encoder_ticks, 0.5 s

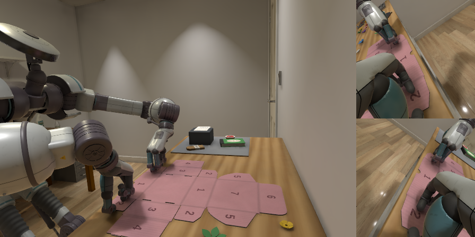R joints 100 60 -72 107 104 -67 -48, 655 -208 2, 0 -4 -100, 2 100 -4, 22, tips 25 26 136, 26 83 133, 8 54 84. L joints 100 47 -72 108 95 -67 -35, 656 76 1, 0 5 -100, 0 100 5, 21, tips 25 -26 135, 26 -81 133, 9 -54 86. Torso joints 363. Base. Camera 1033 -727 351, -32 93 -16, 95 32 -6
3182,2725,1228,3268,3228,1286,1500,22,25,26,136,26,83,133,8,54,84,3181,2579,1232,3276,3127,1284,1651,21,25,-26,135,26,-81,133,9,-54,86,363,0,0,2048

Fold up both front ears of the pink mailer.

3241,2678,1194,3287,3131,1191,1605,21,24,29,133,25,86,135,8,54,88,3245,2527,1190,3277,3062,1182,1740,21,24,-29,133,25,-86,134,9,-54,86,363,0,0,2048
